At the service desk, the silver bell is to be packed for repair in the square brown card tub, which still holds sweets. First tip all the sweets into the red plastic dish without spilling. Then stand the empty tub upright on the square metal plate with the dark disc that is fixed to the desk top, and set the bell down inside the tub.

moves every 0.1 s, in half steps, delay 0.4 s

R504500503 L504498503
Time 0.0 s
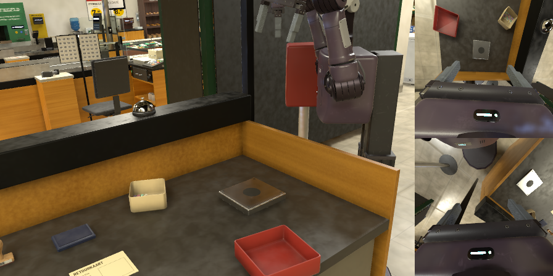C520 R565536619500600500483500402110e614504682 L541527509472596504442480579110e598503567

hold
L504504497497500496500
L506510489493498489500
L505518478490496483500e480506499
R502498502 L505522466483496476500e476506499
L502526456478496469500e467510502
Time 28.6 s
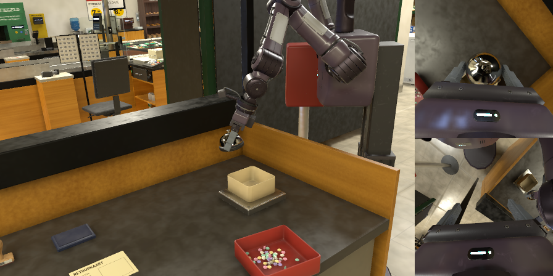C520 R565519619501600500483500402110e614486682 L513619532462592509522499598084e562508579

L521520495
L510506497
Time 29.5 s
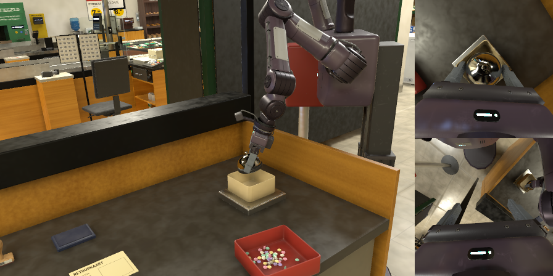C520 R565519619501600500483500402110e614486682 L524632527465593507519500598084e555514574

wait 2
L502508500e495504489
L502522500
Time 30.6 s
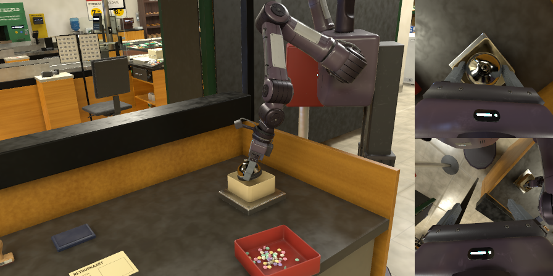C520 R565519619501600500483500402110e614486682 L523641527465594507519500598084e550520571

L504520503
L504514503
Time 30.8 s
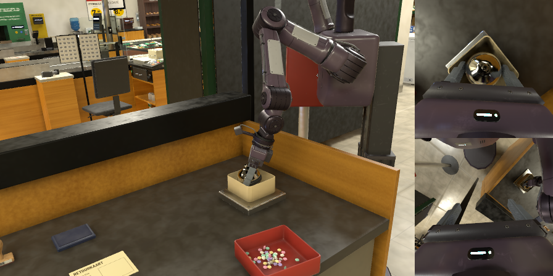C520 R564519619501600500483500402110e614486682 L523646527465593507519500598084e548524569

L504510503500500500510
L502502502500500500508
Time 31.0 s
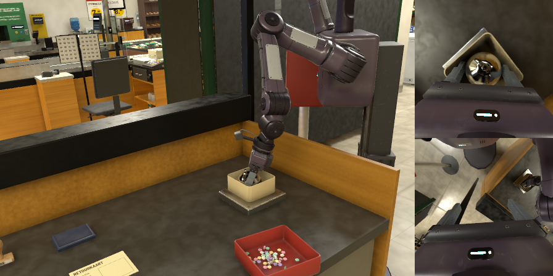C520 R565519619501600500483500402110e614486682 L524649526465593506519500598084e547526568

hold
hold
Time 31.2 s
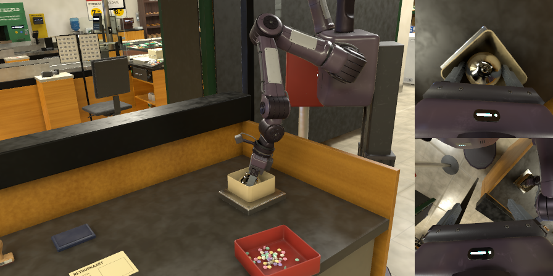C520 R565519619500600500483500402110e614486682 L524652527465593507519500598083e546528568

L502498500
L502492500
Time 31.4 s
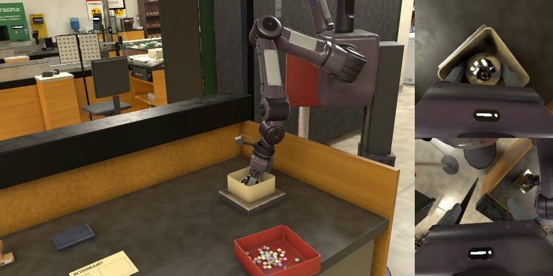C520 R565519619501600500483500402110e614486682 L524652527465593507519500598083e546528568

L504482501e506486499
L504466503
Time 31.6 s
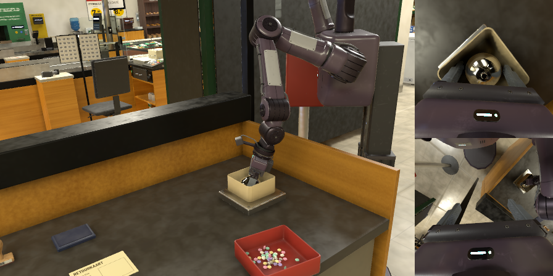C520 R565519619501600500483500402110e614486682 L524653527465593507519500598094e546528568

L504452501
L504436503
